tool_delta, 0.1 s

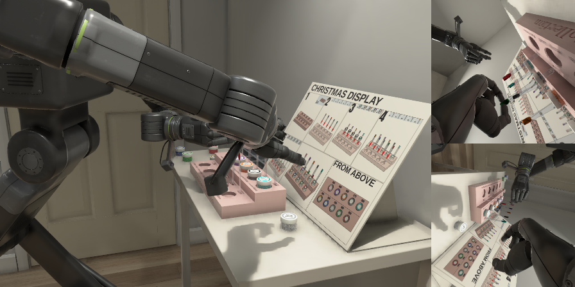R 126 190 612, 77 50 40, -47 0 88, 25, tips 15 19 125, 15 75 126, 6 43 74, -10 40 66, -21 39 59. L 55 211 856, 97 -2 23, -23 6 97, 0, tips 19 -36 106, 19 -56 108, 7 -44 63, -10 -43 56, -22 -42 51. Base. Camera 367, 0 26 96, 100 0 0

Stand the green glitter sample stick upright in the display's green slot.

R500500500500500500501t500500500i500500500m500500500r500500500l500500500 L506500500500500500501t501494497i500506497m500500500r500500500l501501501 B500500500
